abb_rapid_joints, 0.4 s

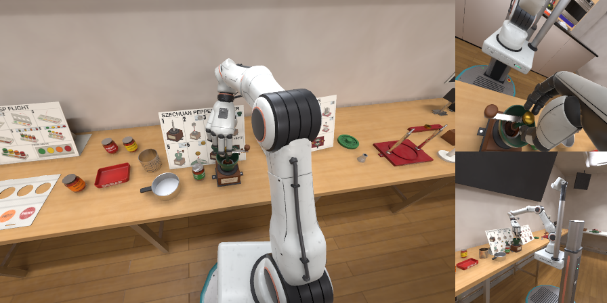R joints -13 30 77 -36 135 155, 524 146 1014, 0 -1 -100, -98 20 0, 35, tips 21 38 176, 34 95 178, 9 94 178, -14 57 94, -30 56 85. Torso joints 487. Base. Head -1 48. Camera 21 156 1551, 67 -1 -75, -2 -100 0
MoveAbsJ [-13.3,30.2,77.4,-35.5,135.1,154.6], vmax, fine, tool0;
g_MoveTo 35.1;
Set_thumb [21.0,38.3,176.0];
Set_index [34.0,94.9,177.6];
Set_middle [8.7,94.5,177.5];
Set_ring [-13.9,57.3,93.9];
Set_little [-30.4,55.6,84.7];
Set_torso [486.5];
Set_base [0.0,0.0,0.0];
Set_head [-1.0,48.1];

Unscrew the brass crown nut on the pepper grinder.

MoveAbsJ [-10.6,28.5,79.9,-26.5,129.7,165.5], vmax, fine, tool0;
Set_thumb [21.2,38.2,176.1];
Set_index [34.2,95.3,177.5];
Set_ring [-14.3,57.8,93.2];
Set_little [-30.1,55.7,84.7];
Set_base [0.0,-0.1,0.0];
